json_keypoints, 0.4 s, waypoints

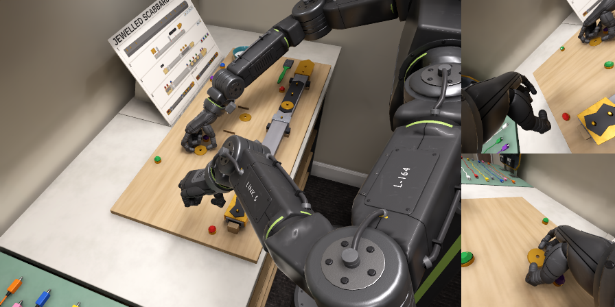R 555 71 17, -21 36 -91, 86 51 0, 19, tips 14 16 91, 14 60 92, 5 37 58, -8 34 52, -17 33 47. L 432 298 128, 0 0 -100, -100 0 0, 22, tips 14 -15 90, 13 -64 91, 5 -36 62, -8 -34 55, -17 -33 50. Base. Camera 190 703 744, 28 -64 -71, -93 -37 -3
{"right": {"points": [580.5, 27.6, 125.5, 537.9, 61.3, 16.6, 571.8, 81.4, 16.7], "thumb": [14.0, 16.3, 91.0], "index": [14.3, 60.0, 91.7], "middle": [5.4, 36.6, 58.0], "ring": [-7.9, 33.5, 51.6], "little": [-17.3, 32.9, 47.1]}, "left": {"points": [431.6, 298.9, 247.8, 410.4, 298.3, 127.8, 452.6, 298.2, 127.8], "thumb": [13.7, -15.3, 90.4], "index": [13.4, -63.7, 91.2], "middle": [5.4, -36.5, 62.2], "ring": [-8.0, -34.0, 55.1], "little": [-17.5, -33.2, 49.7]}, "base": [0.0, 0.0, 0.000]}

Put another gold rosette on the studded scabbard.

{"right": {"points": [561.4, -2.1, 182.6, 527.1, 36.9, 73.7, 549.0, 48.3, 73.7], "thumb": [13.8, 19.5, 89.7], "index": [15.1, 54.6, 90.2], "middle": [5.4, 37.1, 55.8], "ring": [-8.9, 34.5, 50.3], "little": [-17.6, 33.4, 45.9]}, "left": {"points": [431.7, 299.0, 247.8, 410.5, 298.5, 127.9, 452.7, 298.4, 127.8], "thumb": [13.2, -14.9, 90.3], "index": [13.6, -63.5, 92.0], "middle": [5.4, -36.5, 62.4], "little": [-17.8, -33.7, 49.2]}, "base": [0.1, 0.1, 0.000]}
